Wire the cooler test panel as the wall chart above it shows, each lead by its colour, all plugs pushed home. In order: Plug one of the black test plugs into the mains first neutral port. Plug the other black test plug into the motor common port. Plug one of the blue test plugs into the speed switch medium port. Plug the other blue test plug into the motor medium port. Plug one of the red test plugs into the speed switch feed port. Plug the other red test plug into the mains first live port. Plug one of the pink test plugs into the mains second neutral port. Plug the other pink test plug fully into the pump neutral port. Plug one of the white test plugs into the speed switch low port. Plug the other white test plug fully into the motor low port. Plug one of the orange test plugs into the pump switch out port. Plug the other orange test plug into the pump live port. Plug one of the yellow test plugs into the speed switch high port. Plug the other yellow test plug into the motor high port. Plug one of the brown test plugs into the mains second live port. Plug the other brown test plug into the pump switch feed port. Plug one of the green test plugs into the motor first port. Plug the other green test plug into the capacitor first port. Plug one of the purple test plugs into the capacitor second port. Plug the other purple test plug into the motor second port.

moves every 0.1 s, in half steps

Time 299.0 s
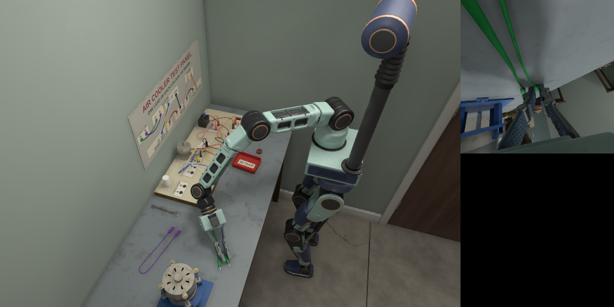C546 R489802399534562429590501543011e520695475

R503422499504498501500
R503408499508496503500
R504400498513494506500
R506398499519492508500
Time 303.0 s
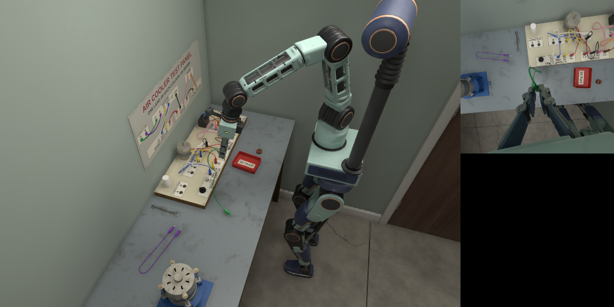C546 R486721466481598503517500599011e579623489

R439554570504490519500
R443558568504490519500
R445562564502490518500
R445564562501490520500
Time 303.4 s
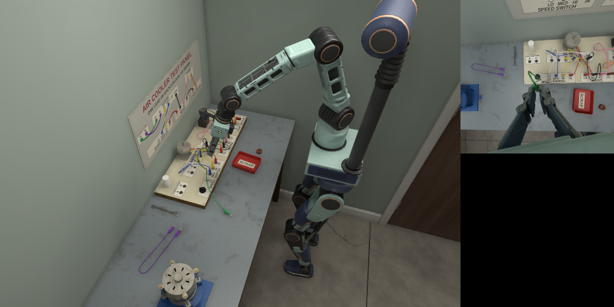C546 R474734481467595503509500600011e572625490

R443568561501490520500
R447570558501490520500
R448572557500492522500
R449574555498492521500
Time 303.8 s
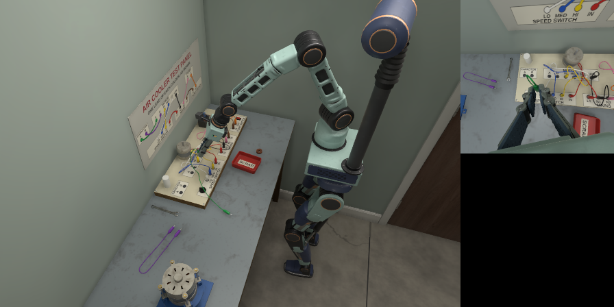C546 R462749494454589502502500600011e561630494

R452576554499494519500
R453578553499496519500
R461580541499498516500
R469584532498500513500
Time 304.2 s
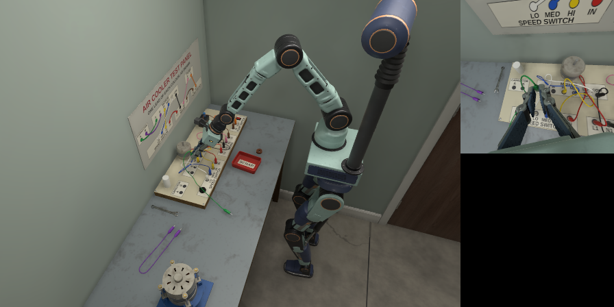C546 R452766506443582500499499600011e546639506

R481586518498500511500
R490582508
R494566501499498504500
R498548496
